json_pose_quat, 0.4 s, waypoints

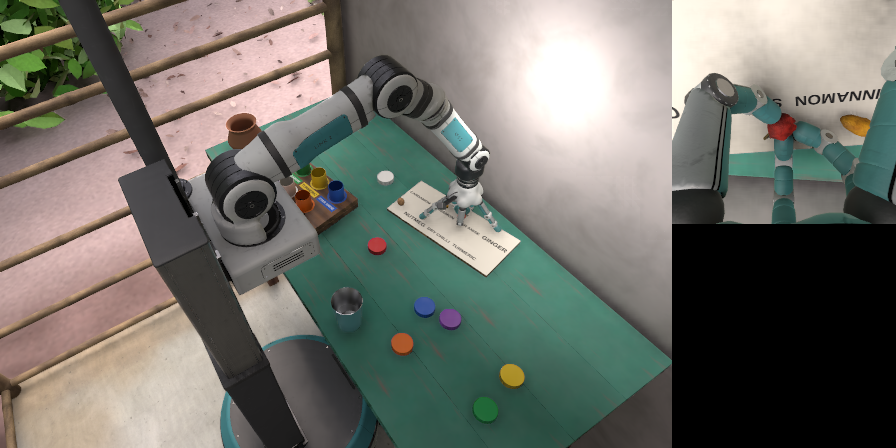R 667 -31 14, 0 0 -100, 74 68 0, 17, tips 0 -18 133, 112 -36 130, 10 13 133, -9 13 133, -110 -36 132. Base. Camera -66 -694 1123, 28 59 -76, 86 -51 -9
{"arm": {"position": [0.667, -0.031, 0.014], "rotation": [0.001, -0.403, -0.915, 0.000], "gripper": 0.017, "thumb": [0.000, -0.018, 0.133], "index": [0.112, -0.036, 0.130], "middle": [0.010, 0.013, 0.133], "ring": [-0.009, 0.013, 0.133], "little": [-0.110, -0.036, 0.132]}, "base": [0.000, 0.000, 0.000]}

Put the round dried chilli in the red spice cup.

{"arm": {"position": [0.668, -0.031, 0.020], "gripper": 0.002, "thumb": [0.000, -0.013, 0.128], "index": [0.102, -0.033, 0.138], "middle": [0.007, 0.009, 0.130], "ring": [-0.006, 0.008, 0.129], "little": [-0.102, -0.033, 0.138]}}
